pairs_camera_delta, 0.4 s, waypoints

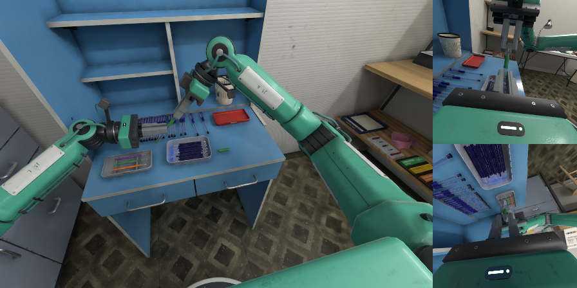R -115 -96 541, -62 66 43, 15 63 -76, 15. L -169 -51 566, 96 -12 25, 26 67 -69, 8. Base. Camera 498, 0 -72 -70

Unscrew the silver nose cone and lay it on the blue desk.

R: position x=+0 y=+0 z=+0 rotation rx=+0.0 ry=-0.1 rz=+0.0 grip=-15 | L: position x=+0 y=+0 z=+0 grip=-7 | base forward=+0 left=+0 turn_left=+0.0
